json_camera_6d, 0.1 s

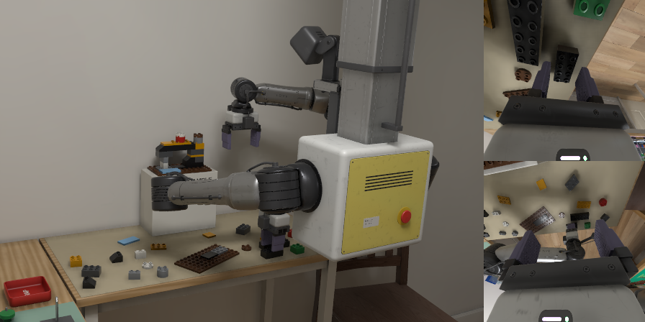R -3 -56 1965, -5 97 24, 85 -9 52, 94. L 93 253 1869, -5 97 24, 54 23 -81, 45. Base. Camera 734, 5 -97 -24
{"right": {"position": [-0.003, -0.056, 1.965], "rotation": [-0.523, -0.233, 0.820, 0.851, -0.086, 0.518], "gripper": 0.094}, "left": {"position": [0.093, 0.253, 1.869], "rotation": [0.840, -0.090, 0.535, 0.541, 0.227, -0.810], "gripper": 0.045}, "base": [0.000, 0.000, 0.000]}

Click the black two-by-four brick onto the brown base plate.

{"right": {"position": [-0.003, -0.056, 1.965], "rotation": [-0.523, -0.233, 0.820, 0.851, -0.086, 0.518], "gripper": 0.094}, "left": {"position": [0.092, 0.266, 1.872], "rotation": [0.840, -0.091, 0.536, 0.541, 0.228, -0.809], "gripper": 0.045}, "base": [0.000, 0.000, 0.000]}
